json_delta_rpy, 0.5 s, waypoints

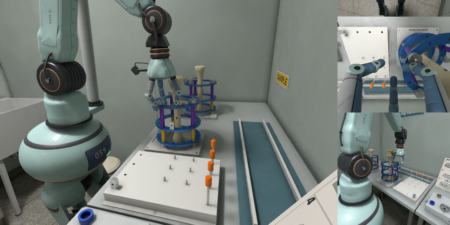R 363 22 172, 0 0 -100, 50 87 0, 43, tips 0 -31 147, 17 20 145, -27 15 147. Base. Camera 560 -535 349, -29 90 -33, 96 29 -6

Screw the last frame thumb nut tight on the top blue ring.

{"arm": {"position": {"x": -26.1, "y": 23.5, "z": -1.1}, "rotation": {"roll": -0.2, "pitch": 0.1, "yaw": 0.1}, "grip": 0.34, "thumb": {"thumb_x": 0.0, "thumb_y": -0.2, "thumb_z": -0.1}, "index": {"index_x": 13.0, "index_y": -4.2, "index_z": 2.9}, "middle": {"middle_x": 0.5, "middle_y": -0.1, "middle_z": -0.4}}, "base": {"forward": -0.1, "left": 0.1, "turn_left": 0.0}}
